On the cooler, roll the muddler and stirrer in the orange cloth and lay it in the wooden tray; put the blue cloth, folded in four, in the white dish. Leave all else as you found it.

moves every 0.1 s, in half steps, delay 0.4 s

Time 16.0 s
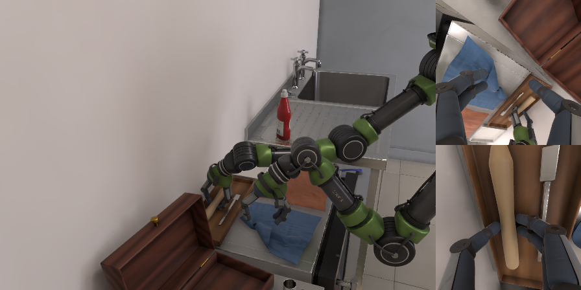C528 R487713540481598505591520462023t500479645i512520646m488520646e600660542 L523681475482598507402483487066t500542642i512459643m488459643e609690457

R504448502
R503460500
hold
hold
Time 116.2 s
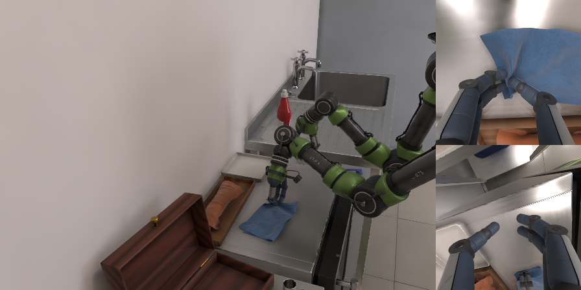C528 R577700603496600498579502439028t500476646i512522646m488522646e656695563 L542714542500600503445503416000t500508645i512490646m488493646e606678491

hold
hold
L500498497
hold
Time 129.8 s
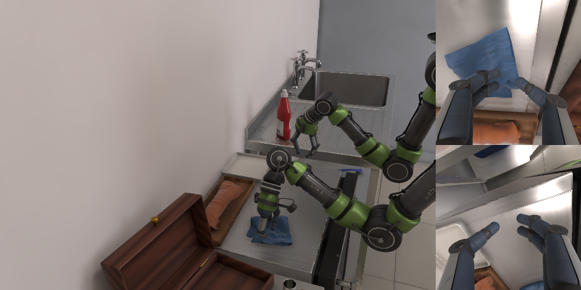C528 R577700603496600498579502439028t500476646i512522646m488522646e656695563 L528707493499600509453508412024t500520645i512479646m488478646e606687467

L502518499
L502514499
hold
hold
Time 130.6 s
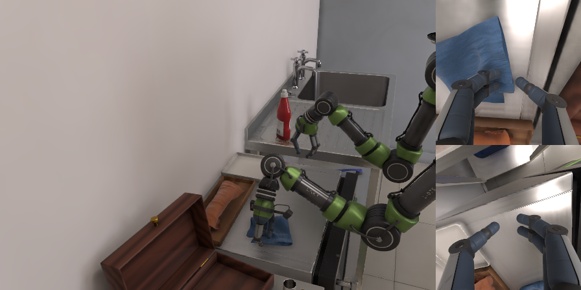C528 R577700603496600498579502439028t500476646i512522646m488522646e656695563 L525713491499600506457505410024t500521645i512480647m488480647e605687467

Lt500496500i500506499m500505500
Lt500496500i500506499m500505500
Lt500496500i500506500m500505500
Lt500496500m500505500
Lt500496500i500505500m500505500
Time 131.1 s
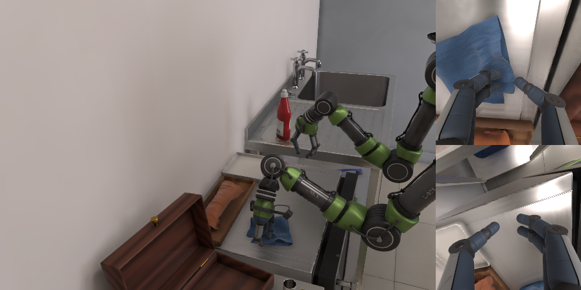C528 R577700603496600498579502439028t500476646i512522646m488522646e656695563 L525713491499600506457505410018t500518645i512484647m488482647e605687467

Lt500496500i500506500m500505500
Lt500496500i500506500m500505500
Lt500496500i500505500m500505500
Lt500496500i500506500m500506500
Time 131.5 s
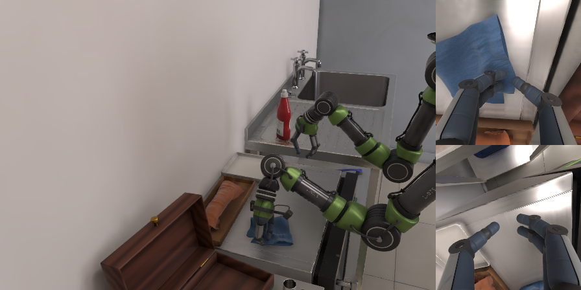C528 R577700603496600498579502439028t500476646i512522646m488522646e656695563 L525713491499600506457505410008t500514645i512490647m488488647e605687467

Lt500496501m500506500
Lt500495500m500505499
Lt500494500
Lt500496498i500504498m500504499
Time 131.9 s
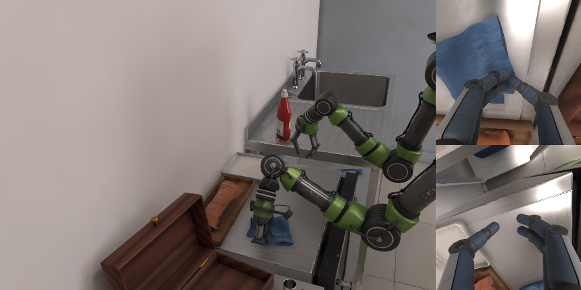C528 R577700603496600498579502439028t500476646i512522646m488522646e656695563 L525713491499600506457505410000t500509645i512496647m488493647e605687467

Lt500492496i500507496m500507497
Lt500488494i500511495m500511496
Lt500488494i500510495m500511495
hold
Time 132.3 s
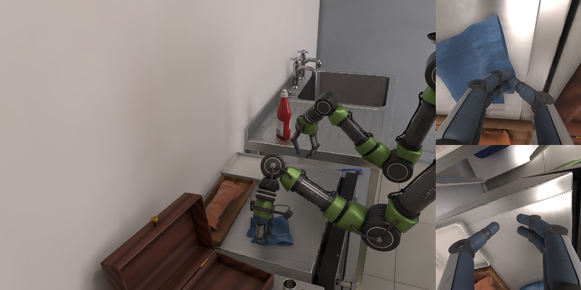C528 R577700603496600498579502439028t500476646i512522646m488522646e656695563 L525713491499600506457505410000t500506647i512497648m488497647e605687467

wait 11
L502498499
L500492500
L497486503
L495480504
L494478505
L494478505
L495482504
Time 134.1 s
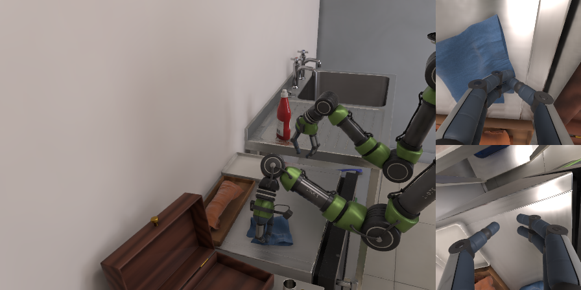C528 R577700603496600498579502439028t500476646i512522646m488522646e656695563 L525713491499600506457505410000t500505645i512499647m488499647e605687467

Lt500501500i500497500m500497500
L501494502
hold
hold
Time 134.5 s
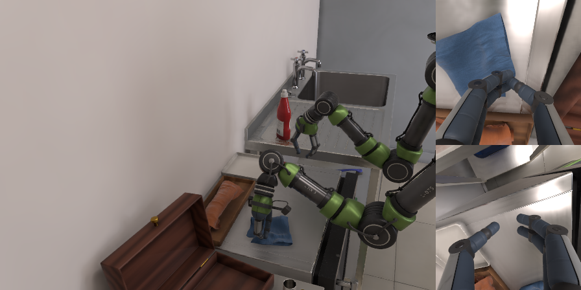C528 R577700603496600498579502439028t500476646i512522646m488522646e656695563 L524710492499600506457505410000t500505645i512499647m488499647e603686468

L502498499t500499499i500500499m500500499
Lt500498499i500501499m500501499
hold
Lt500497499i500502499m500502499
hold
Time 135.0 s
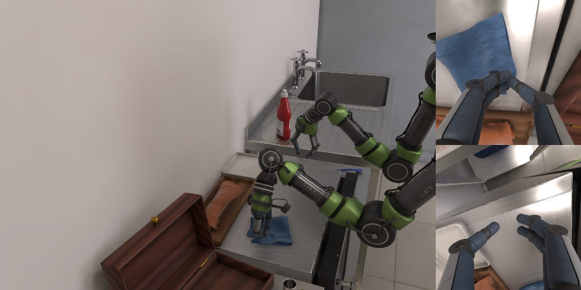C528 R577700603496600498579502439028t500476646i512522646m488522646e656695563 L524709493499600506457505410000t500505645i512496647m488496647e603685469

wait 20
L503500497498512501500
L506500498498526501500t500502500i500498500m500498500
L510502497498542501500t500510500i500491500m500491500
L512502495498554501500t500516501i500487500m500487500
L513502494497562500500t500515500i500485500m500485500
L513502494497566500500t500510500
L513504494497566500500
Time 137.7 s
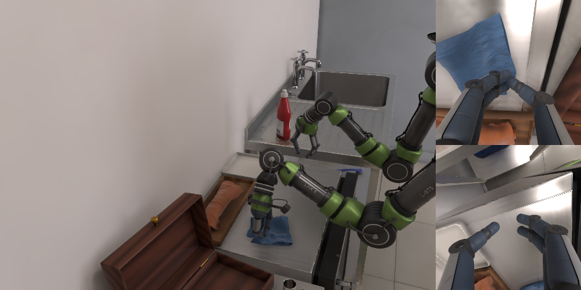C528 R577700603496600498579502439028t500476646i512522646m488522646e656695563 L524709493499600505452504412000t500505645i512496647m488496646e603686468

L512504495498566501500
L512504495498566501500
L513504494498566501500
L513504494499568498500
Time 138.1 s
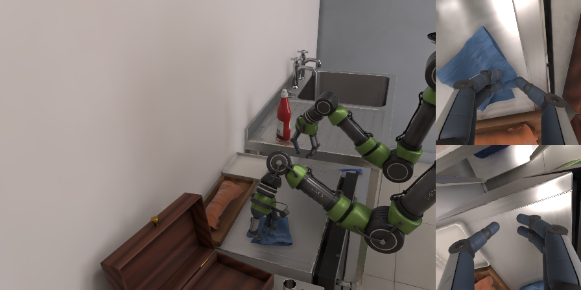C528 R577700603496600498579502439028t500476646i512522646m488522646e656695563 L526709492501600504426504432021t500520645i512482646m488482646e608688466

L513504494499566498500
L512504495499564498500
L512508495500558500500
L510512497500544500500
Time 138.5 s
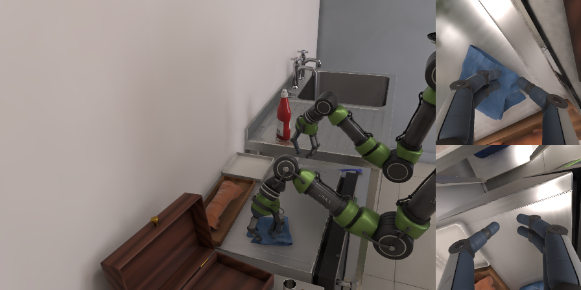C528 R577700603496600498579502439028t500476646i512522646m488522646e656695563 L527710491502600502407503464026t500522645i512479646m488479646e613691462

L507518496502530499500
L503522497
L502522499
L502514499500502500500
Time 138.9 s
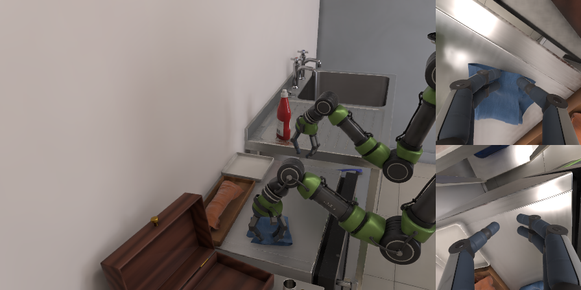C528 R577700603496600498579502439028t500476646i512522646m488522646e656695563 L529711491504600500400504500026t500522645i512479646m488479646e616693459

hold
Lt500501501
hold
hold
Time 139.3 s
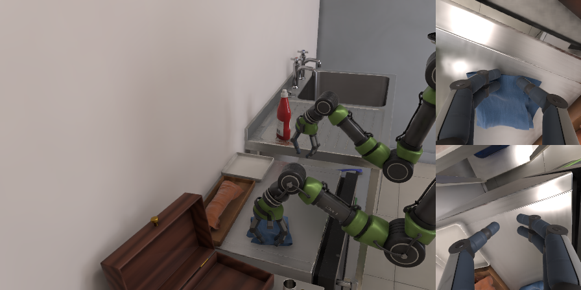C528 R577700603496600498579502439028t500476646i512522646m488522646e656695563 L530714490504600500401504513025t500521645i512479646m488479646e618693458

Lt500497501i500505500m500504500
hold
hold
Lt500496500i500505500m500504500
Li500505500m500504500
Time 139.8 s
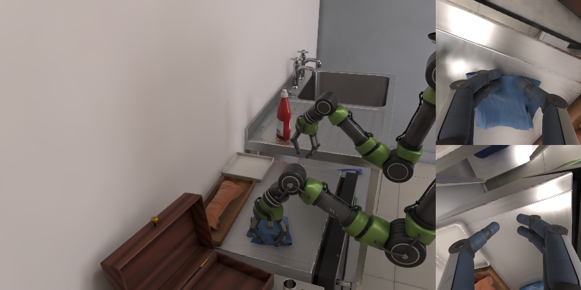C528 R577700603496600498579502439028t500476646i512522646m488522646e656695563 L530714490503600500401503514025t500521645i512479646m488479646e618693458

Lt500497501i500505500
Lt500497501i500505500m500504501
Lt500497501i500505500
Lt500497501i500505500m500504501
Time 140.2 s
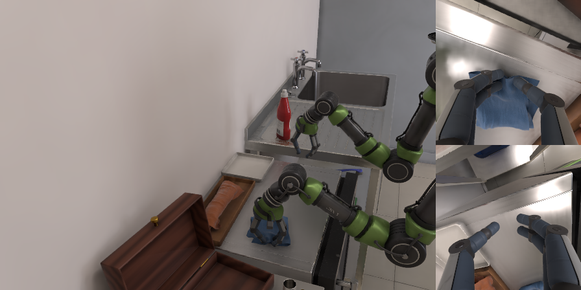C528 R577700603496600498579502439028t500476646i512522646m488522646e656695563 L529714490503600500401503514015t500517645i512485647m488484646e618693458

Lt500496501i500505500m500505500
Lt500496501i500505500m500505500
Lt500496500i500505500m500505500
Lt500501500i500506500m500505500
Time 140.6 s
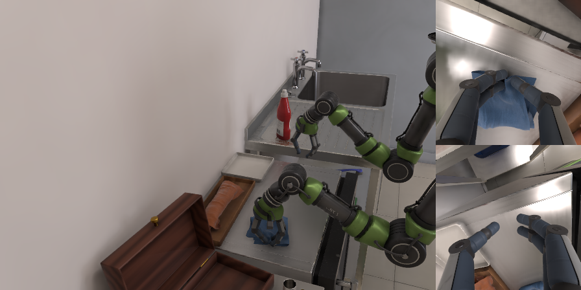C528 R577700603496600498579502439028t500476646i512522646m488522646e656695563 L530714490503600500401503514006t500512645i512491647m488487646e618693458

Lt500501500m500506500
Lt500496499i500504498m500503499
Lt500491497i500507496m500505498
Lt500487495i500510495m500508496
Li500511495
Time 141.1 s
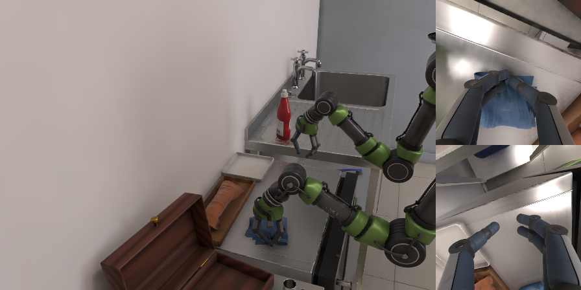C528 R577700603496600498579502439028t500476646i512522646m488522646e655695563 L530714490503600500401503514000t500509646i512494648m488491647e618693458

Lt500488495
hold
hold
hold
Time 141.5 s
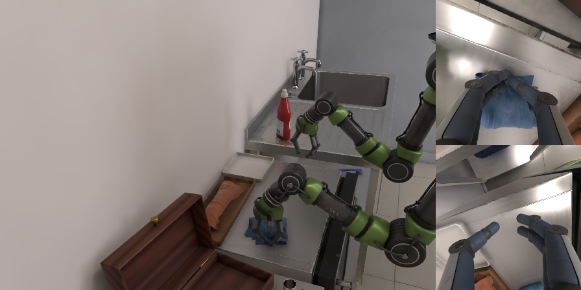C528 R577700603496600498579502439028t500476646i512522646m488522646e655695563 L530714490503600500401503514000t500509645i512494648m488492647e618693458

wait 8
L503506500
L504500502
L503490503
L502480506
L501472507
L501472507
L502478506
hold
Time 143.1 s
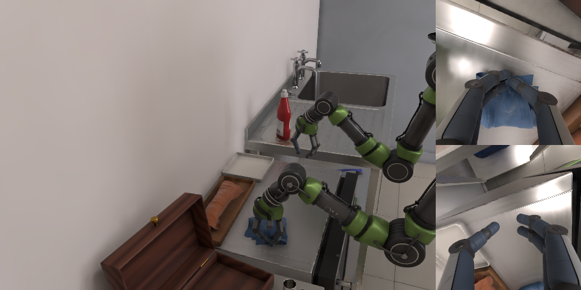C528 R577700603496600498579502439028t500476646i512522646m488522646e655695563 L530714491504600500401504514000t500509645i512494648m488493646e618693458

hold
hold
hold
L497496503500502500500
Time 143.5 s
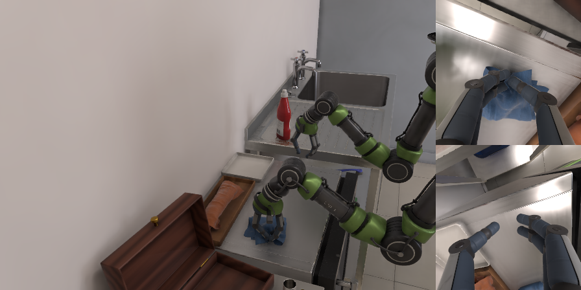C528 R577700603496600498579502439028t500476646i512522646m488522646e656695563 L530710492504600500401504513000t500508645i512494648m488493646e616693459

L494494508
L488494513500504500500
L486494517500506500500
L483498517500508500500
L482500518501508502500
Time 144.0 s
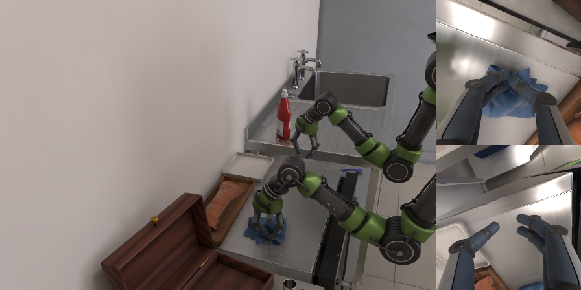C528 R577700603496600498579502439028t500476646i512522646m488522646e656695563 L529709492504600499401504514000t500508645i512494648m488493646e615692459

L482506518501508502500
L482510516501508502500
L483510514
L486510512500504500500
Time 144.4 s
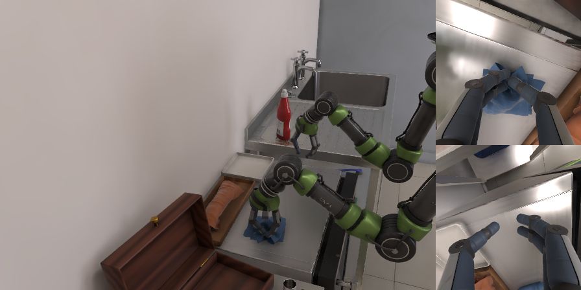C528 R577700603496600498579502439028t500476646i512522646m488522646e656695563 L527709495504600499401504517000t500508645i512494648m488493646e613691461

hold
hold
L500500500
hold
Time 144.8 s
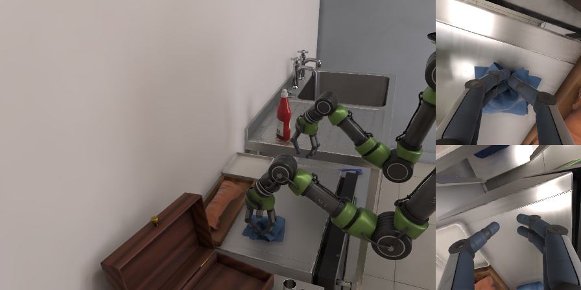C528 R577700603496600498579502439028t500476646i512522646m488522646e656695563 L524710498504600499402504521000t500508645i512494648m488493646e610690462

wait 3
L502502496
L500506494
L499510493
L498512491
L498512491
